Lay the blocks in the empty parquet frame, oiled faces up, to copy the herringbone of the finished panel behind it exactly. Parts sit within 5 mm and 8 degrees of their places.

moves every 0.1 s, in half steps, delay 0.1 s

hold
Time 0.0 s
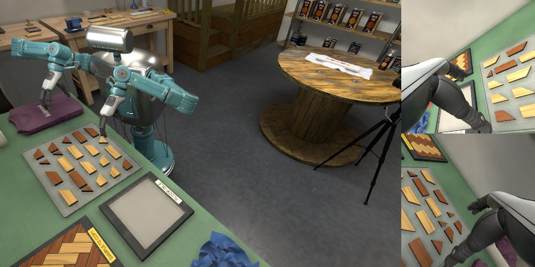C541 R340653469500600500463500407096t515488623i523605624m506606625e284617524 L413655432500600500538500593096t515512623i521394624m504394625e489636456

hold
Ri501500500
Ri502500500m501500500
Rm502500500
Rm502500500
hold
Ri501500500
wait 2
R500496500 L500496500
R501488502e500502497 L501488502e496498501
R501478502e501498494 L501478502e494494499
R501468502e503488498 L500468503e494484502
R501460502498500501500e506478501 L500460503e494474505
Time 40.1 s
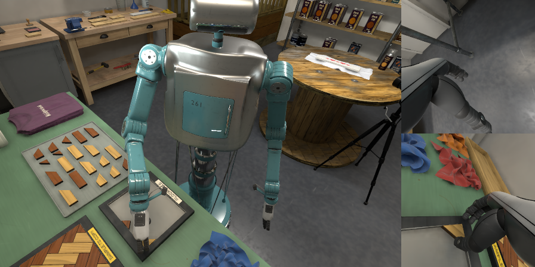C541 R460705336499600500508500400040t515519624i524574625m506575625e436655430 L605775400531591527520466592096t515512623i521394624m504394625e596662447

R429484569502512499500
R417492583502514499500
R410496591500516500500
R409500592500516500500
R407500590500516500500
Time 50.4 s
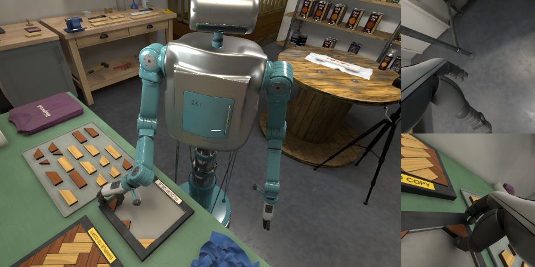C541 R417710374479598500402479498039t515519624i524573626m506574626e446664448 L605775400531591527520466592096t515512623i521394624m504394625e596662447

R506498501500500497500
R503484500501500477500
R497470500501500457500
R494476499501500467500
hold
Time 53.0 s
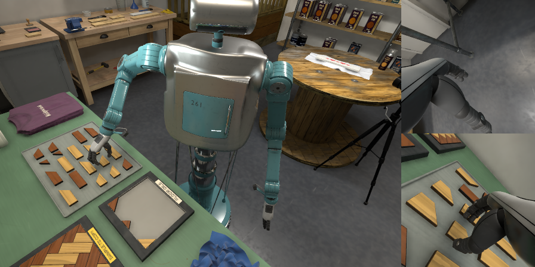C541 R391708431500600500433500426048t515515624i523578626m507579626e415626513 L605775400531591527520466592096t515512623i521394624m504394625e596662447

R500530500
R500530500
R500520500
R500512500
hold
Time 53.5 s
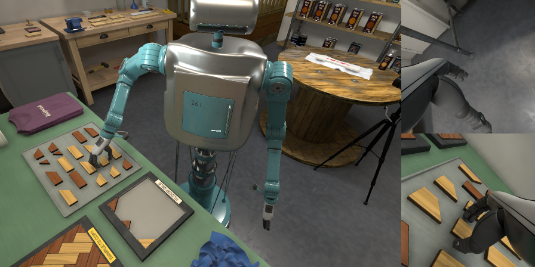C541 R391713431500600500432500426048t515515624i523578626m507579626e416629512 L605775400531591527520466592096t515512623i521394624m504394625e596662447

hold
hold
Rt500506500i500494500m500495500
hold
Rt500506500i500494500m500495500
Rt500504500i500494500m500494500
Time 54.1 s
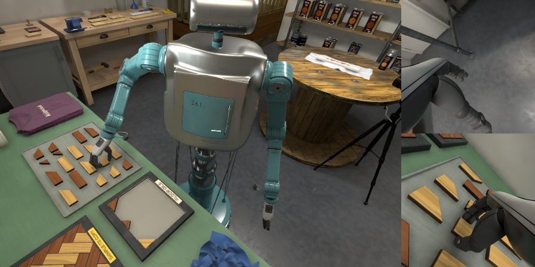C541 R391714431500600500432500426038t515520624i523573626m507574625e417630512 L605775400531591527520466592096t515512623i521394624m504394625e596662447

Rt500504500i500494500m500495500
Rt500504500i500493500m500494500
Rt500501499i500497499m500499499
Rt500506499i500496499m499498499
R500492500i500497499
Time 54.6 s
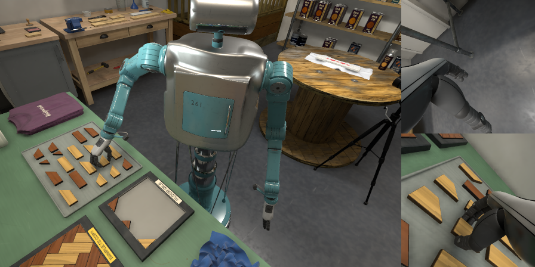C541 R391714431500600500432500426033t515521624i524568626m507569625e417630512 L605775400531591527520466592096t515512623i521394624m504394625e596662447

R500476500t501507499
R504462492500498500500t501506499e482474503
R515456479500492500500
R527456455500486500500
R544464431499478498500
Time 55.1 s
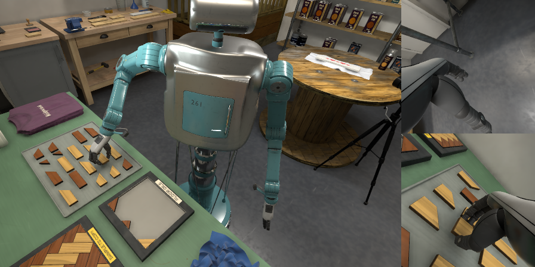C541 R393706428500600500435500424032t515522624i524569626m506569625e413625512 L605775400531591527520466592096t515512623i521394624m504394625e596662447

R557476411499472498500
R563490404500468500500
R565496400500468500500
R566498397499466498500
R566498397499466498500
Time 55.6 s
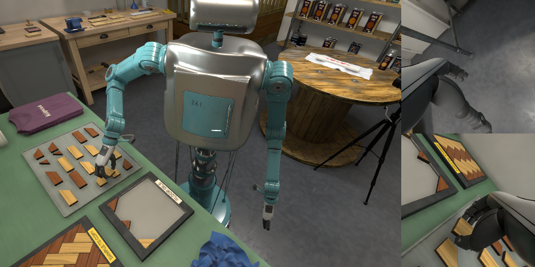C541 R409701404500600500457500410032t515522624i524569626m506569625e404631497 L605775400531591527520466592096t515512623i521394624m504394625e596662447

R566500397499466498500
R566500397499466498500
R566498397500466500500
R565502400500468500500
R562508405499470498500
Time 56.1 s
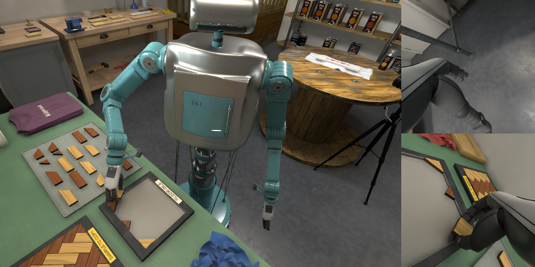C541 R426701377499600501487501401032t515522624i524569626m506569625e404643472 L605775400531591527520465592096t515512623i521394624m504394625e596662447

R550516423499476498500
R537520446499482498500
R522518469499490498500
R508510487499496498500
hold
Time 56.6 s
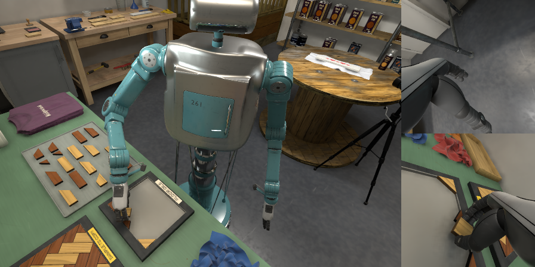C541 R436706361500600501504501400032t515522624i524569626m506569625e411649454 L605775400531591527520466592096t515512623i521394624m504394625e596662447

hold
hold
hold
R501510504483502500500
R503518508466502500500
R503518510466502500500
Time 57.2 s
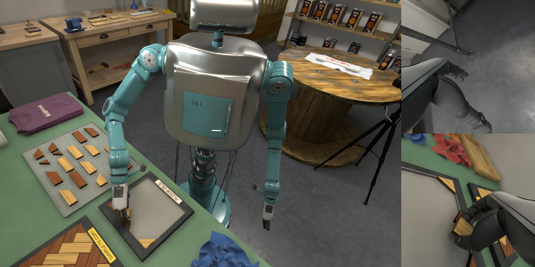C541 R436707361500600496504496400032t515522624i524569626m506569625e411650455 L605775400531591527520466592096t515512623i521394624m504394625e596662447

R502516509473500500500
R499514506483500500500
R500510503
R500506500
hold
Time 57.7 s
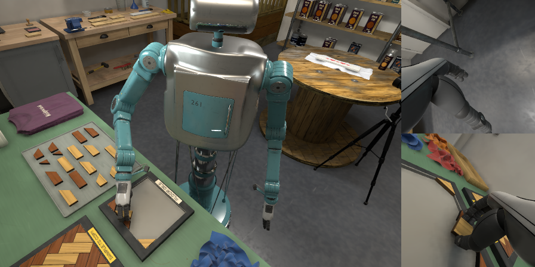C541 R436710362500597475503475403032t515522624i524569626m506569625e416653465 L605775400531591527520466592096t515512623i521394624m504394625e596662447

hold
Rt501503500i499498500m500499500
R500500500t500499500i500499500m500499500
R500498500i500501500m500501500
Rt500498500i500502500m500502500
R500498500t500498500i500503500m500503500
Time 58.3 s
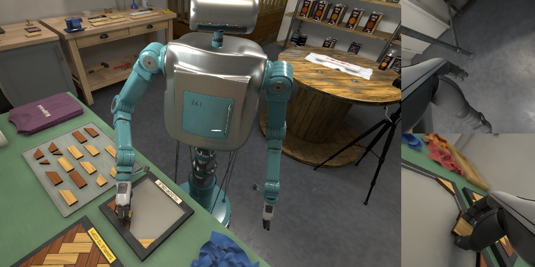C541 R436710362500597475503475403034t515521624i524569626m506570626e416653465 L605775400531591527520466592096t515512623i521394624m504394625e596662447

Rt500497500i500503500m500503500
R500498493t500496500i500506500m500505500
R499498488t500498500
R499500488i500503499
R498500491
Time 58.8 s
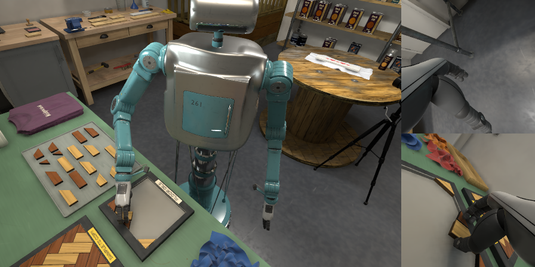C541 R436710361500597475503475403044t515517624i524576626m506576626e416653464 L605775400531591527520466592096t515512623i521394624m504394625e596662447

R498500494
R499500498
R501500504
R500496507504500499500
R500486500527500500500
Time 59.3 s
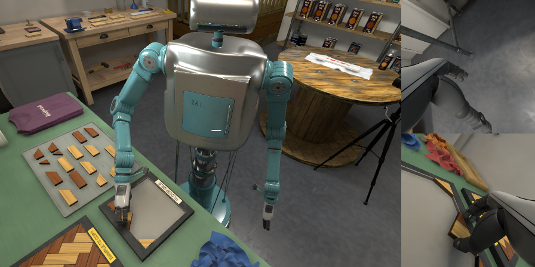C541 R436710360500597475503475403045t515517624i524577625m506577626e416653463 L605775400531591527520466592096t515512623i521394624m504394625e596662447

R500474493547500500500
R501478494538500502500
R502490499517500500500
hold
hold
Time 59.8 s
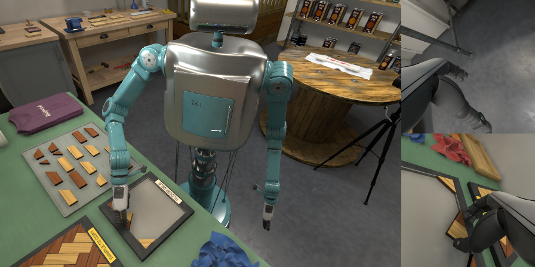C541 R436706360500600500503500400045t515517624i524577625m506577626e411649453 L605775399531591528520466592096t515512623i521394624m504394625e596662447

R483490507500504500500t500498500i500501500m500502500
R461480518500508500500
R433478534500516500500i500501500
R410482543500522500500
R393490551500524500500
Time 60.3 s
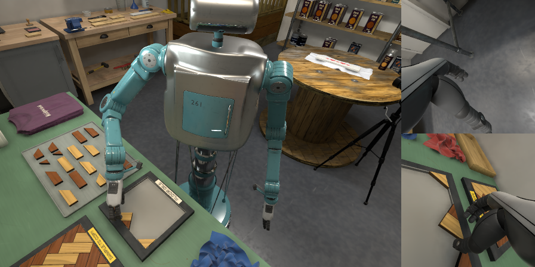C541 R428703364500600500497500400048t515515624i524578625m506578626e407646458 L605775400531591527520466592096t515512623i521394624m504394625e596662447

R384496555500526500500
R381500558500528500500e460448554
R381502558500528500500e464448549
R383502556500528500500e469450542
R383500556500530500500
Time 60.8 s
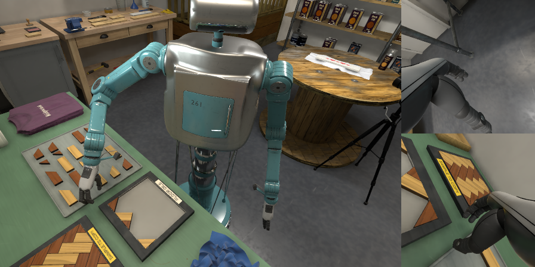C541 R402701377500600500475500403048t515515624i524578625m506579626e396634472 L605775400531591527520466592096t515512623i521394624m504394625e596662447

R381500558501528502500
R381500558501528502500
R383500556500528500500
R383502556500528500500
R389510554501526502500
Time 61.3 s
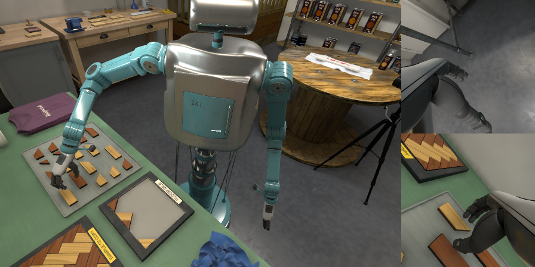C541 R367702394501600500449500414048t515515624i524578625m506579626e391622480 L605775400531591527520466592096t515512623i521394624m504394625e596662447

R399518549501524502500
R424528536501520502500
R448532523501514502500
R477522512
R494508505
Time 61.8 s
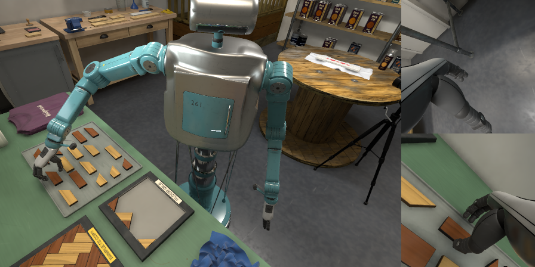C541 R345706405501600500434500425048t515515624i524578625m506579626e390622478 L605775400531591527520466592096t515512623i521394624m504394625e596662447

R500502500
hold
hold
R500516500
R500528500
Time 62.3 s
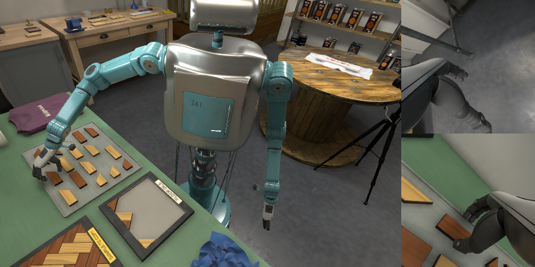C541 R343708406500600500433500426048t515515624i524578625m506579626e390623477 L605775400531591527520466592096t515512623i521394624m504394625e596662447

R500528500
R500520500
R500512500
hold
hold
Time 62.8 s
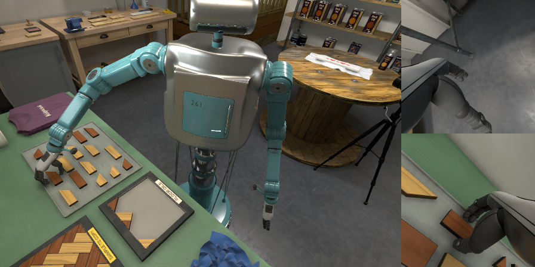C541 R343714406500600500433500426048t515515624i524578625m506578626e392627475 L605775400531591527520466592096t515512623i521394624m504394625e596662447

Rt500503500i500498500m500497500
Rt500506500i500495500m500495500
Rm500495500
Rt500505500i500496500m500495500
Rt500504500i500496500m500495500
Rt500504500i500496500m500494500
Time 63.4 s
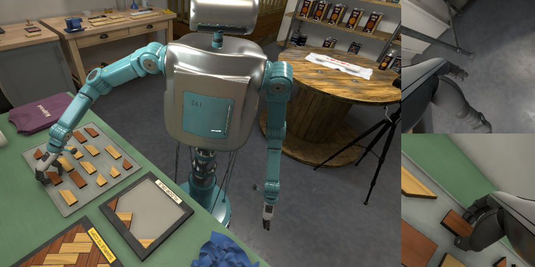C541 R343714406500600500433500426037t515521624i524573625m506573626e392627475 L605775400531591527520466592096t515512623i521394624m504394625e596662447

Rt500504500i500496500m500494500
Rt500501499i500501500m500499499
Rt501506499i499499500m500498499
hold
R500498500m500497499
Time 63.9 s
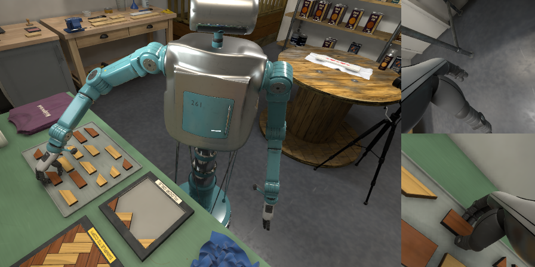C541 R343714406500600500433500426033t515522624i524571625m506570626e392627475 L605775400531591527520466592096t515512623i521394624m504394625e596662447

R500484500i500497499
R502468499t500505499
R514456492500490500500
R534454482499476498500
R565460467499458498500
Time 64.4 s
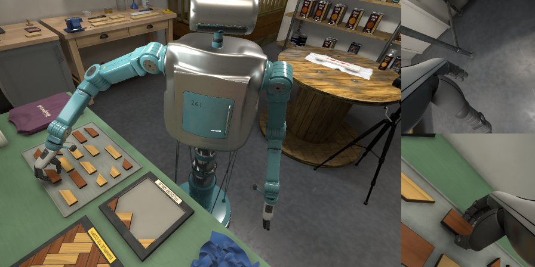C541 R344708405500600500435500424032t515523624i524570625m506570625e390622477 L605775400531591527520466592096t515512623i521394624m504394625e596662447

R590470457500442500500
R607482449500432500500
R614494446500426500500
R616498442499424498500
R618500441499424498500
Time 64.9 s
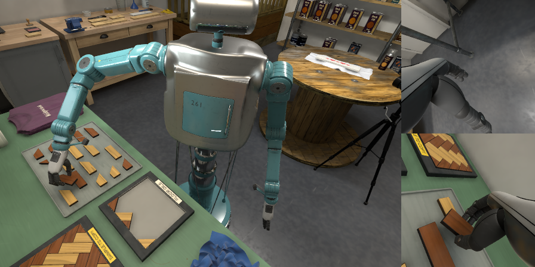C541 R367701394499600500481500402032t515523624i524570625m506570625e386613475 L605775400531591527520466592096t515512623i521394624m504394625e596662447

R619500440499422498500
R621500441499422498500
R618498441499424498500
R618498441500424500500
R618498441500424500500
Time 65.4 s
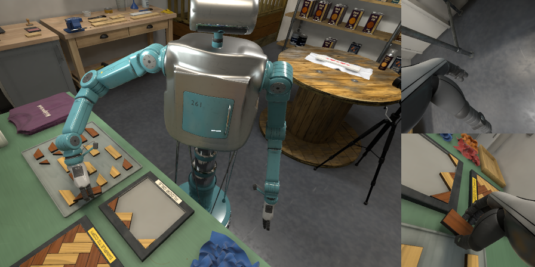C541 R398702379500600500549500413032t515523624i524570625m506570625e391627464 L605775400531591527520466592096t515512623i521394624m504394625e596662447

R616498442500424500500
R616500442500424500500
R615500443500426500500
R609506445500430500500
R598512451500436500500
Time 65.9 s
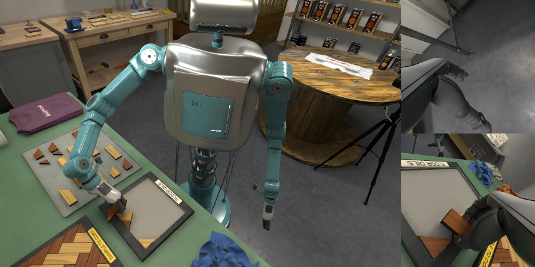C541 R426701365500600499591500459032t515523624i524570625m506570625e404638437 L605775400531591527520466592096t515512623i521394624m504394625e596662447

R576518462500450500500t499506499i500499500
R551520475500468500500
R525514489500484500500
R508506497
hold
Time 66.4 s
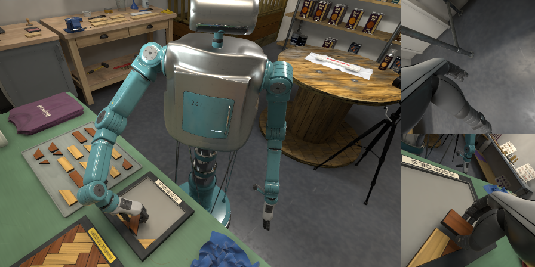C541 R447705354501600500600499504032t514523624i524570625m506570625e419638417 L605775400531591528520466592096t515512623i521394624m504394625e596662447

hold
R503508500500500517500
R506518501499500533500
R508520501498500534500
R508518501497502527500
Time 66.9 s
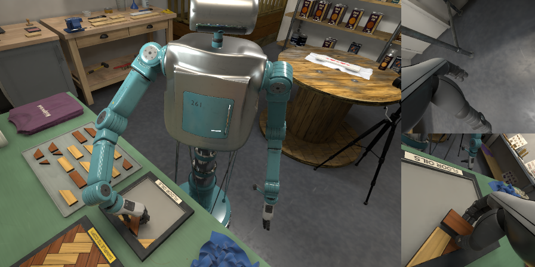C541 R447707354489599500599511504032t514523624i524570625m506570625e419639417 L605775400531591527520466592096t515512623i521394624m504394625e596662447

R504514499499502516500
R501510502
hold
R500502500
hold
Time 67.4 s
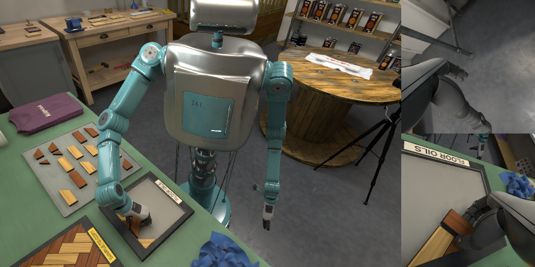C541 R448711355476597499597524503032t514523624i524570625m506570625e421639417 L605775400531591527520466592096t515512623i521394624m504394625e596662447

hold
R500500500t500504499
Rt500501500i500499500m500499500
Rt500499500i500501500m500501500
Rt500499500i500502500m500502500
Rt500498500i500503500m500502500
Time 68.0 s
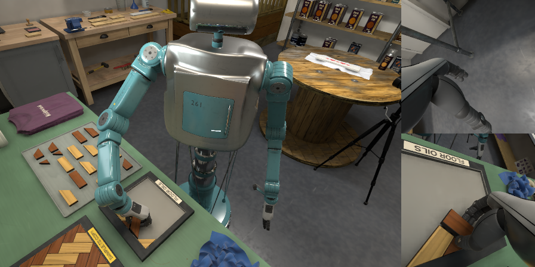C541 R448711354476597499597524503033t514522624i524570625m506570626e421639417 L605775400531591527520466592096t515512623i521394624m504394625e596662447

Rt500498500i500503500m500503500
Rt500496500i500506500m500505500
Ri500507500
Rt501497500m500504500
Ri500506501m500503500
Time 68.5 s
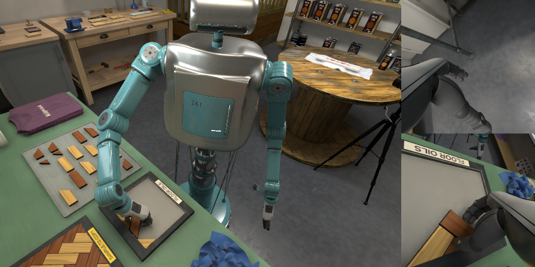C541 R447711354476597499597524503040t514519624i524574625m506574625e421639417 L605775400531591527520466592096t515512623i521394624m504394625e596662447

R500502500
R493500500m500502500
R487498499m501500500
R486498498i501504500m500499500
R488500497
Ri500499500
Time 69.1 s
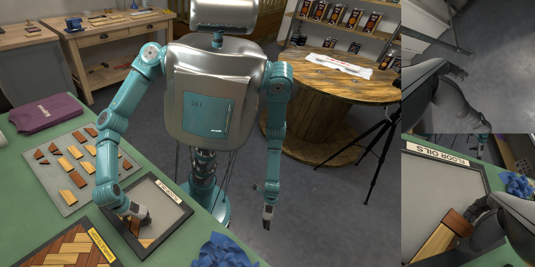C541 R446710354477597499597523503048t515517624i524581626m507577625e420639417 L605775400531591527520466592096t515512623i521394624m504394625e596662447

Ri500498500
R503500500i500497500e497494500
R507498502500500497500i500496500
R501484502501500474500
R496470501503500453500
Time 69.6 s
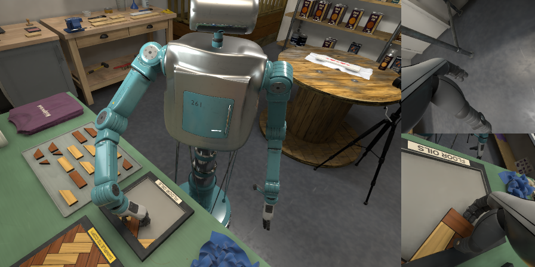C541 R445710354477597499597523504046t515517624i524578626m506577625e420638416 L605775400531591527520466592096t515512623i521394624m504394625e596662447

R494476499500500463500
hold
hold
R500500500
R497498502t500499500i500501500m500501500
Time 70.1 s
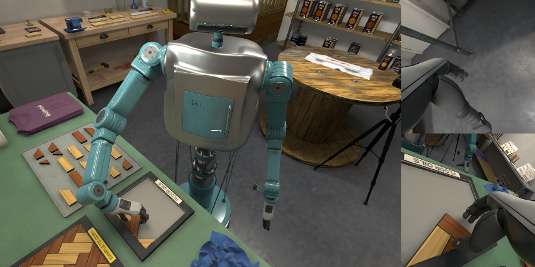C541 R446706354500600499600500504045t515517624i524577626m506577625e419638417 L605775400531591527520466592096t515512623i521394624m504394625e596662447

R487490512502496499500
R473482527502490499500
R451480548500484500500
R431482565501478502500
R418490580503474500500
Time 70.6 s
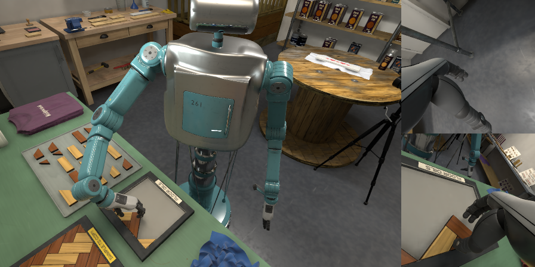C541 R440703360500600500599500510047t515516624i524578626m506578625e413637422 L605775400531591527520466592096t515512623i521394624m504394625e596662447

R414496586502472499500
R411500588502472499500
R410500586500472500500
R410500586500470500500
R411500588502470499500e461470548
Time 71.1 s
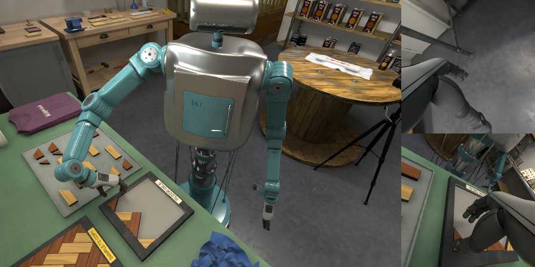C541 R417701382500600500594500535047t515516624i524578626m506578625e400633437 L605775400531591527520466592096t515512623i521394624m504394625e596662447

R411500588503472500500e464468546
R411500588501472502500e469468545
R411500588500470500500
R412502587500470500500
R416510582501474502500
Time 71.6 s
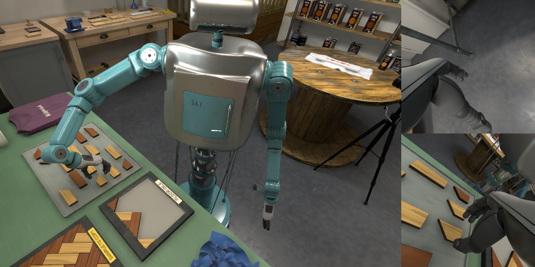C541 R396701403500600500583500556047t515516624i524578626m506578625e391625449 L605775400531591527520466592096t515512623i521394624m504394625e596662447

R424518573501476502500
R443526557503480500500
R463530537500486500500
R481522519
R495508506501498502500
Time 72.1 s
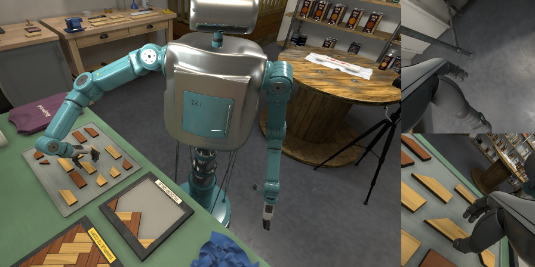C541 R376706423500600500568500573047t515516624i524578626m506578625e389623454 L605775400531591527520466592096t515512623i521394624m504394625e596662447

hold
hold
hold
hold
R499516498
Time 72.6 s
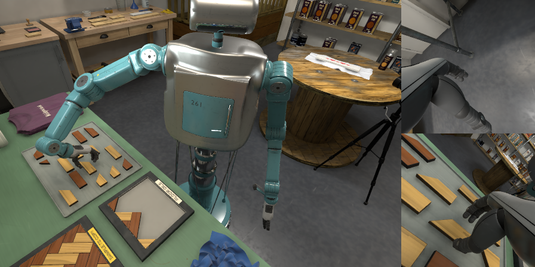C541 R375707423500600501567500574047t515516624i524578626m506578625e389623454 L605775400531591527520466592096t515512623i521394624m504394625e596662447

R500530497
R502532499
R500522500
R500512500
hold
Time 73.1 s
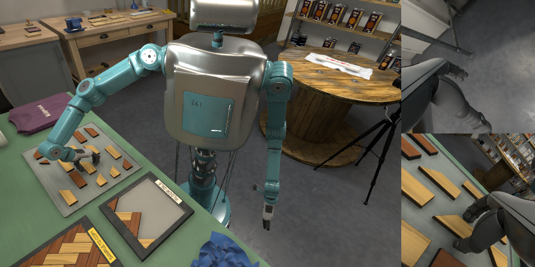C541 R375713423500600501567500574047t515516624i524578626m506578625e392627451 L605775400531591527520466592096t515512623i521394624m504394625e596662447

R500500500
hold
Rt500503500i500496500m500497500
Rt500505500i500494500m500495500
Rt500505500i500494500m500495500
Rt500505500i500494500m500495500
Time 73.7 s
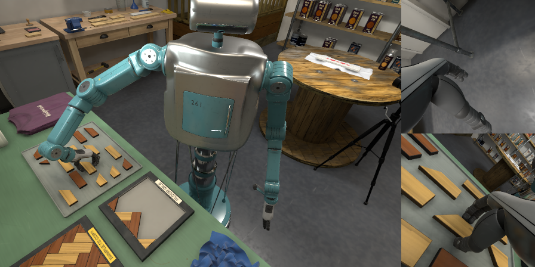C541 R375713423500600501567500574040t515519624i524573626m506574625e392627451 L605775400531591527520466592096t515512623i521394624m504394625e596662447

Rt500504500i500494500m500495500
Rt500504500i500494500m500495500
Rt500499500i500499500m500495500
Rt500503499i499497499m500499499
Rt501507499i499496499m500499499
